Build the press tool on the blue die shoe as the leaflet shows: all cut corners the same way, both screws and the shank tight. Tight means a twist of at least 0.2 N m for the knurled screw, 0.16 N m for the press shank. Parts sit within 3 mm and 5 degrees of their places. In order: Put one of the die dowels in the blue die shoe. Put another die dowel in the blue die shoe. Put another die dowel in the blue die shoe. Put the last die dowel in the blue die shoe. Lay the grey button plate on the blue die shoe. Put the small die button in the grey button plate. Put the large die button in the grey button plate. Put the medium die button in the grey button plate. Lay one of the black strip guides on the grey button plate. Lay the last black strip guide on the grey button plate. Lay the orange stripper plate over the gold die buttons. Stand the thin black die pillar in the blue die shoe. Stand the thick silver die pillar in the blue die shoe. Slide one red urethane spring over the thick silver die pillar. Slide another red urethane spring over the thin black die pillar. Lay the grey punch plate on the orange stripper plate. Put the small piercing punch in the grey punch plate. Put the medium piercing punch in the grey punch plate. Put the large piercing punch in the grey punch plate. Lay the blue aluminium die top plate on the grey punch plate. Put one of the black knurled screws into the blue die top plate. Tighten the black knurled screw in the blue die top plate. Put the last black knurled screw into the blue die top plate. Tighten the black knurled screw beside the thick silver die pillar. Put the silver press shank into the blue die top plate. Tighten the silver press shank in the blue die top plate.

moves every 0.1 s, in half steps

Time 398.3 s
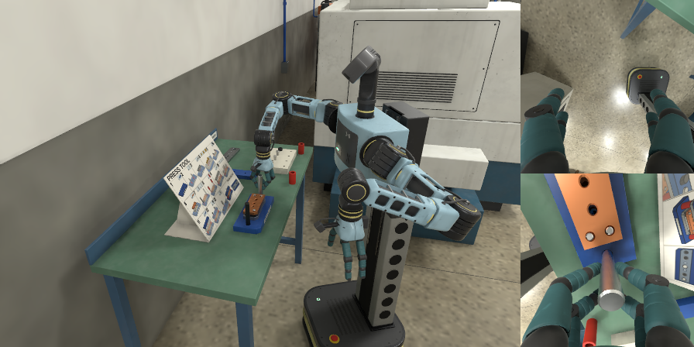C528 R498699595497600502413497549014t518487631i519517631m481506628r481494628e523629665 L553666437500600500482500598112t519566631i519434631m481434631r481566631e623641444

hold
R502508503
R502516503
R502524503
R502524503
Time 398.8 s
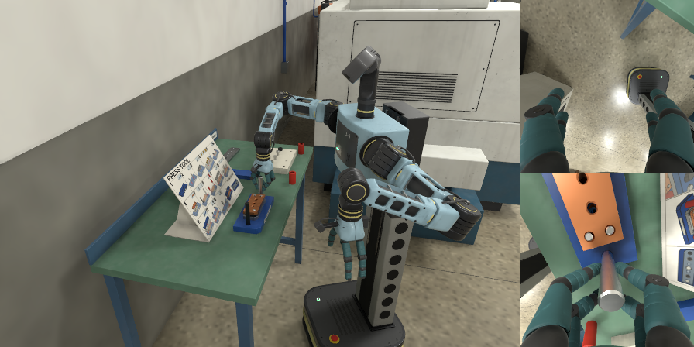C528 R498702595497600502413497549014t518487631i519517631m481506628r481494628e523630665 L553666437500600500482500598112t519566631i519434631m481434631r481566631e623641444

R502518503
hold
Ri499479491m500491496r500509496
Rt501513495i499478490m500490495r500510495
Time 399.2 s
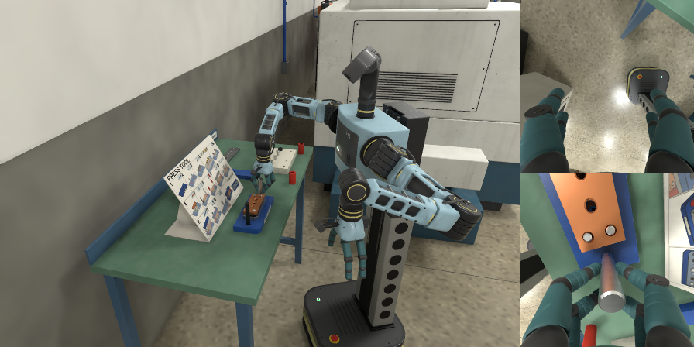C528 R498703595497600502413496549014t518487631i519517631m481506628r481494628e523631665 L553666437500600500482500598112t519566631i519434631m481434631r481566631e623641444

Ri499477490
Ri499477490
R501504502t500507498i499488496m500495498r500505498
Rt499500500i500501500m500501500r500499500
R501502502t499498500i500502500m500502500r500498500
